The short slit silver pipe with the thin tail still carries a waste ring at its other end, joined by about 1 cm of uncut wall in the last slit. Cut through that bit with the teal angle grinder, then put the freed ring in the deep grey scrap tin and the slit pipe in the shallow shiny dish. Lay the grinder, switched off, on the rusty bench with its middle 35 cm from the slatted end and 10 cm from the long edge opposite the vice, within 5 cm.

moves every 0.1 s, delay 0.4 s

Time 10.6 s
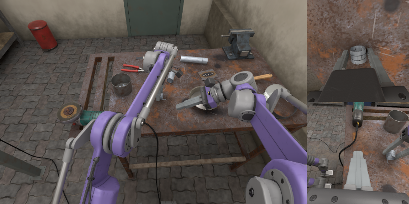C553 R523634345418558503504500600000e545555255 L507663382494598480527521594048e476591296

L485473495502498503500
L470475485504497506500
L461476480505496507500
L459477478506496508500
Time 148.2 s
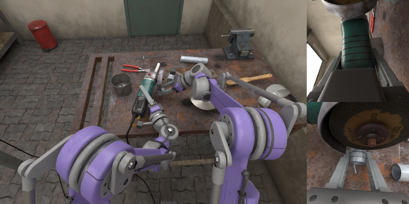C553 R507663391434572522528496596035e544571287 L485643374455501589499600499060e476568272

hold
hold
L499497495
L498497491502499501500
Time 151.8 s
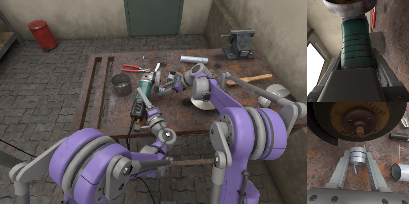C553 R507663391434572522528496596035e544571287 L482641369454499589496600500060e475566270

hold
hold
hold
hold
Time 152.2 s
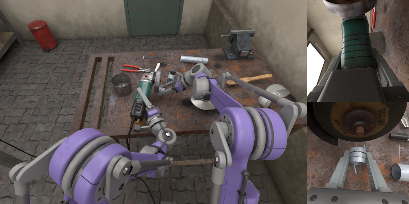C553 R507663391434572522528496596035e544571287 L482641369454499589496600500060e475567270

hold
hold
hold
hold
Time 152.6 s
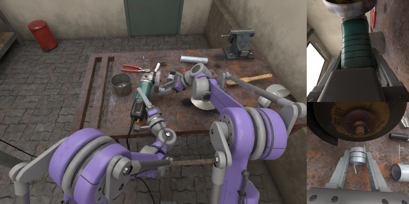C553 R507663391434572522528496596035e544571287 L482641369454499589496600500060e475567270

hold
hold
hold
hold
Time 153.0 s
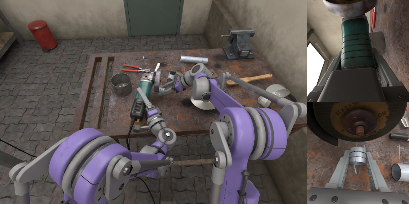C553 R507663391434572522528496596035e544571287 L482641369454499589496600500060e475567270

hold
hold
hold
hold
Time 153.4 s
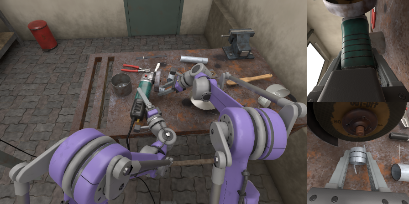C553 R507663391434572522528496596035e544571287 L482641369454499589496600500060e475567270

hold
hold
hold
hold
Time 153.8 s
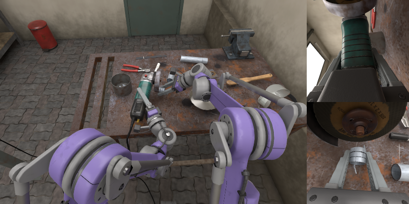C553 R507663391434572522528496596035e544571287 L482641369454499589496600500060e475567270

hold
hold
hold
hold
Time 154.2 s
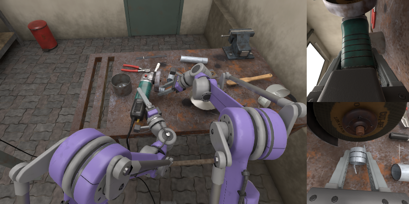C553 R507663391434572522528496596035e544571287 L482641369454499589496600500060e475567270

hold
hold
hold
hold
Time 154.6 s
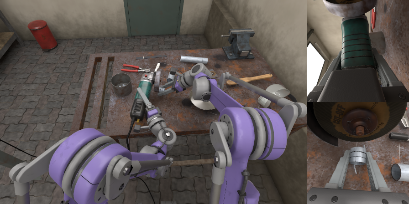C553 R507663391434572522528496596035e544571287 L482641369454499589496600500060e475567270

hold
hold
hold
hold
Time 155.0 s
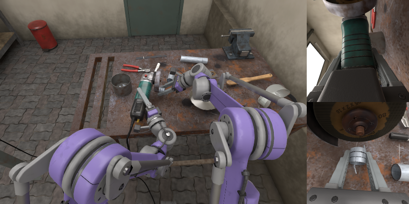C553 R507663391434572522528496596035e544571287 L482641369454499589496600500060e475567270

hold
hold
hold
hold
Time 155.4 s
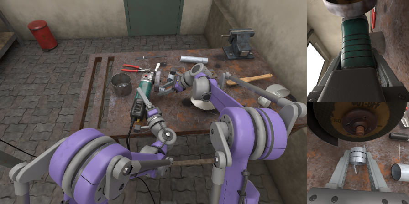C553 R507663391434572522528496596035e544571287 L482641369454499589496600500060e475567270

hold
hold
hold
hold
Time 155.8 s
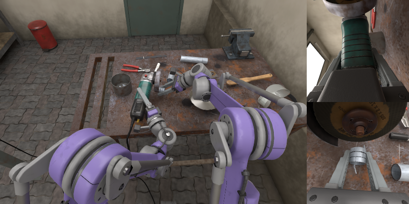C553 R507663391434572522528496596035e544571287 L482641369454499589496600500060e475567270

hold
hold
hold
hold
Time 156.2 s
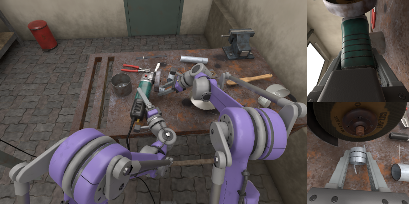C553 R507663391434572522528496596035e544571287 L482641369454499589496600500060e475567270

hold
hold
hold
hold
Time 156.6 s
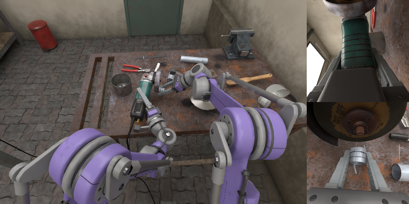C553 R507663391434572522528496596035e544571287 L482641369454499589496600500060e475567270

hold
hold
hold
hold
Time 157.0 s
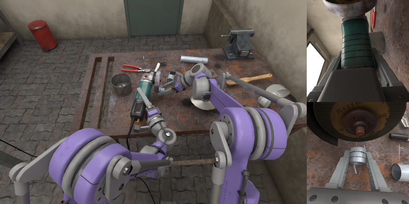C553 R507663391434572522528496596035e544571287 L482641369454499589496600500060e475567270

hold
hold
L502499499501501499500
L503501499501503499500
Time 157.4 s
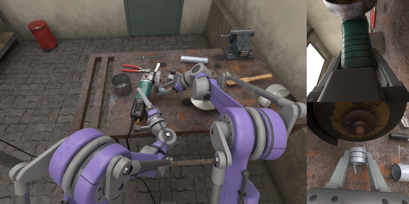C553 R507663391434572522528496596035e544571287 L482641369454499589496600500060e475567270

L504502499502504499500
L503502499502503499500
L502501499
L501500499
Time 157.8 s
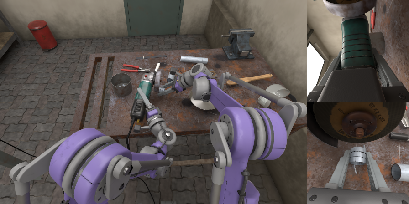C553 R507663391434572522528496596035e544571287 L482642369455499589497600499060e475567270

L500500499
L500500499
hold
hold
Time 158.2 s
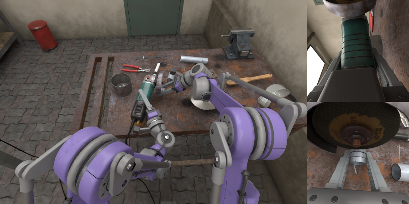C554 R513667391434572522527497596035e550574287 L489647369458499591497600500060e482571271

L500497499500501500500
hold
hold
R500500500
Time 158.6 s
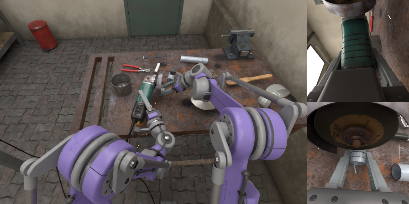C553 R507663391434572521527497596036e544571287 L484644369458498591497600501061e477568272

hold
hold
hold
hold
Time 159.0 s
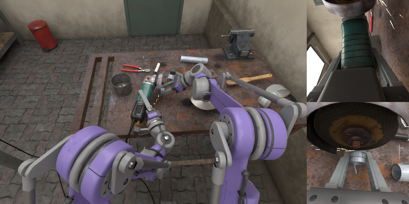C553 R507663391434572522528496596035e544571287 L484645369459499591497600500061e476568272

hold
L500498499
L498499497
hold
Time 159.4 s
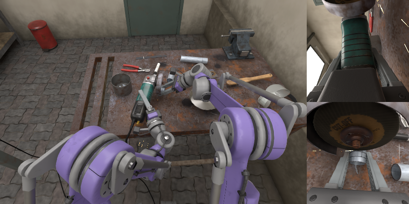C553 R507663391434572522528496596036e544571287 L484645369459499591497600500061e476568272

hold
hold
hold
hold
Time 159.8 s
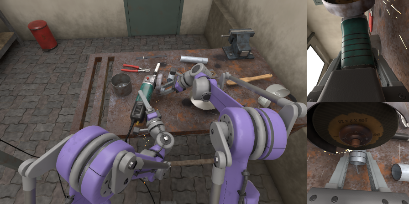C554 R513667391434572521527497596035e550574287 L489648369459498591497600500061e482572272

hold
hold
L500498499
hold
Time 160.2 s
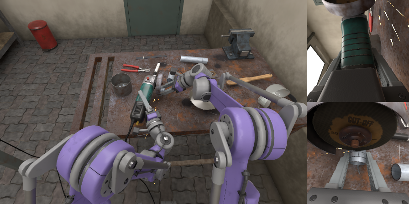C554 R513667391434572522528496596035e550574287 L489648369459498591497600500060e482571272

hold
hold
hold
hold
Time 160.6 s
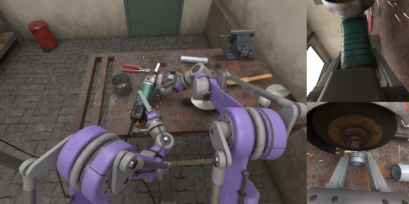C554 R513666391434572522527496596035e550574287 L489648369459499591497600500061e482572273

hold
hold
hold
hold
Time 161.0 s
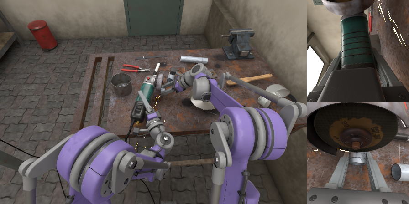C553 R507663391434572522528496596035e544571287 L483645368459499591497600500060e476568272

hold
hold
L500493499
L499489500
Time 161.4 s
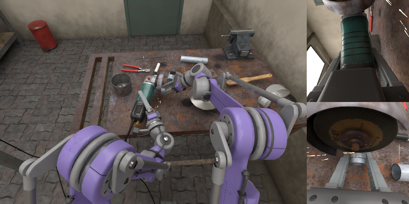C553 R507663391434572522528497596035e544571287 L483645368459498591497600500060e476568272

L496488500
L494491500
L496494501
hold
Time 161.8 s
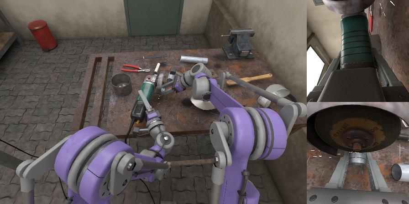C554 R513667391434572521527497596035e550574287 L489647369459499591496600499060e482571272

hold
hold
hold
hold
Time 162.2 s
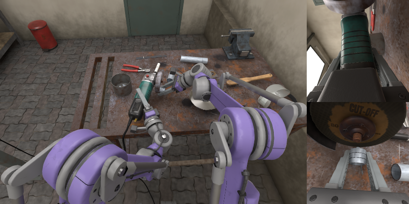C553 R507663391434572522528497596035e544571287 L481642369459499591496600499060e474566269

hold
hold
hold
hold
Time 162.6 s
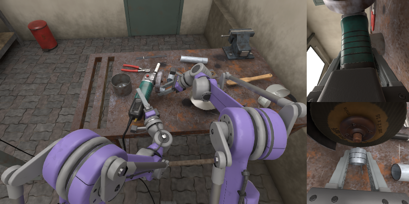C553 R507663391434572522528497596035e544571287 L481642369459499591496600499060e474566269

hold
L500497499502500499500
hold
hold
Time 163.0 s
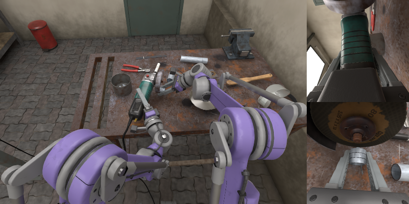C553 R507663391434572522528497596035e544571287 L481642369459499591496600499060e474566269

hold
hold
hold
hold
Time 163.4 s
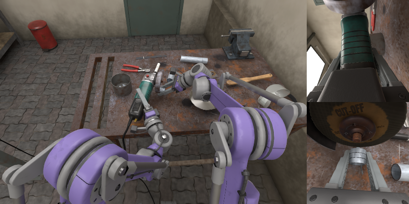C553 R507663391434572522528497596035e544571287 L481642369459499591496600500060e474566269

hold
hold
hold
hold
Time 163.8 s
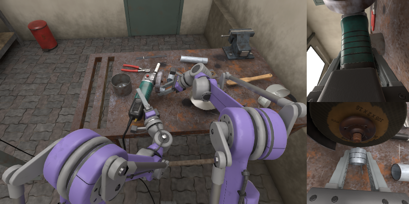C553 R507663391434572522528497596035e544571287 L481642369459499591496600500060e474566269

hold
hold
hold
R500500499495500501500
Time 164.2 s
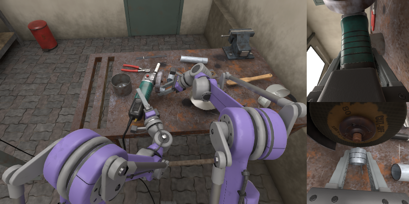C553 R507663391434572522528497596035e544571287 L481642369459499591496600500060e474566269

R499499499491500502510
R499499500494500502508
hold
hold
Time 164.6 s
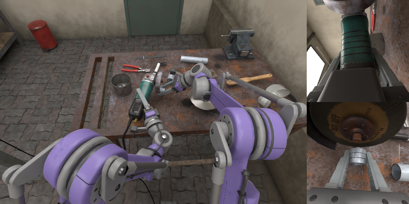C553 R507663391434572521528497596035e544571287 L481642369459499591496600500060e474566269

R501499499501500500500
R503498499507500498500
R504496499513500496500
R504495497516500495500
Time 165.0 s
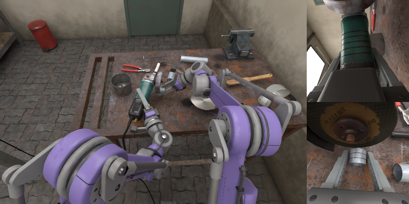C554 R513666391432572516527505596043e550576289 L487645369459499591496600500060e479569269

R504495497517500495500
R503496499517500495500
R501498499515500496500
R500499499509500497500
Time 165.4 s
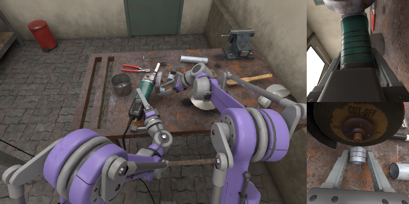C554 R514665391436572527527488596043e550572284 L487645369459499591496600500060e479569269

R500500499504500499500
R500500499501500500500
R500500500500500500460
R500499500500500500460
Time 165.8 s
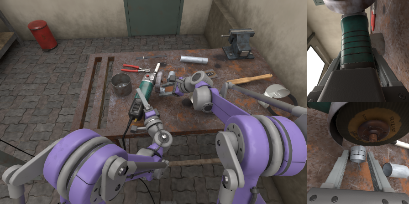C554 R515664391439568541526468591043e549569279 L487645369459499591496600500060e479569270

R500499499500500500460
R500499499500500500490
R500500499500500500490
R500500499500500500490
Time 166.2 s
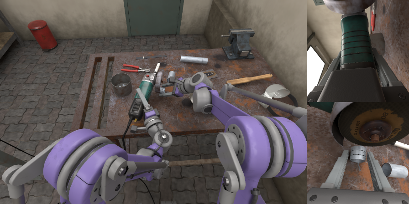C554 R515665391440568542526466591038e549568278 L487645369459499591496600500060e479569270

R500499499499500500500
R500499499493500502500
R500499500487500504500
R500499500484500505500
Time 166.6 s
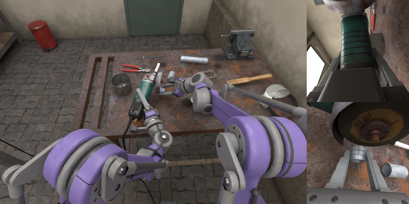C554 R515665391440568542526467591035e549568278 L487645369459499591496600500060e479569270

R500499500484500505500
R500499499484500505500
R500500499484500505500
R500500499484500505500
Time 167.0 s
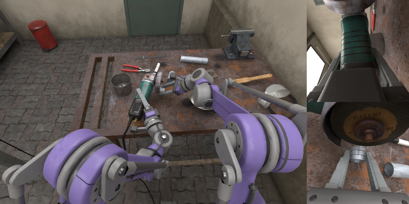C553 R509661391437571533527480594035e544566280 L481642369459499591496600500060e474566269

R500500499484500505500
R500500499484500504500
R500501500485500504510
R500500500491500503508
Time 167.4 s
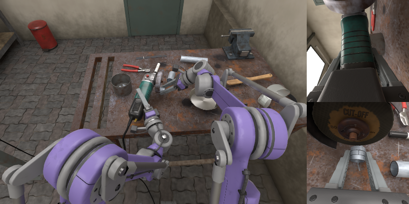C553 R509661391431571513528509596035e546573289 L481642369459499591496600500060e474566269

R500500499497500501500
hold
R500500499502500500500
R500500500507500498500
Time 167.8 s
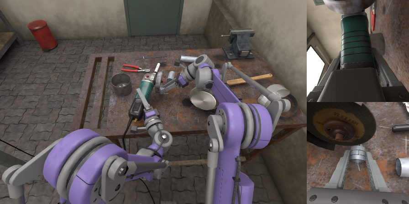C553 R509661391427569498526530592043e547580296 L481642369459499591496600500060e474566269

R500500500513500496500
R499499499516500495500
R500499499517500495500
R500499499517500495500
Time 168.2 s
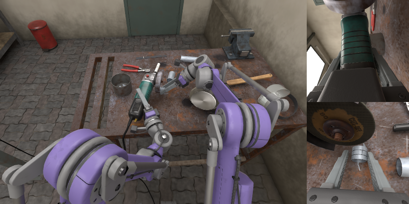C553 R509661391428569500526528592043e547579296 L481642369459499591496600500060e474566269

R500499499516500496500
R500499499516500496500
R500500499516500495500
R500500499517500495500
